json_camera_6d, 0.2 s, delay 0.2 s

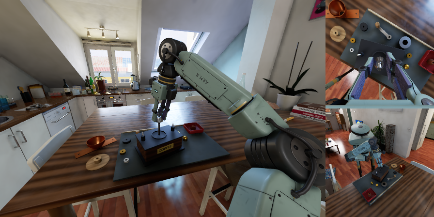R -18 31 460, -20 84 50, 70 -23 67, 32. Base. Head 13 19. Camera 353, 0 -95 -33
{"arm": {"position": [-0.018, 0.031, 0.460], "rotation": [-0.681, -0.490, 0.545, 0.704, -0.230, 0.672], "gripper": 0.032}, "base": [0.000, 0.000, 0.000], "head": [0.226, 0.331]}

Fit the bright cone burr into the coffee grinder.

{"arm": {"position": [-0.018, 0.044, 0.464], "rotation": [-0.678, -0.501, 0.538, 0.704, -0.231, 0.672], "gripper": 0.021}, "base": [0.000, 0.000, 0.000], "head": [0.225, 0.331]}
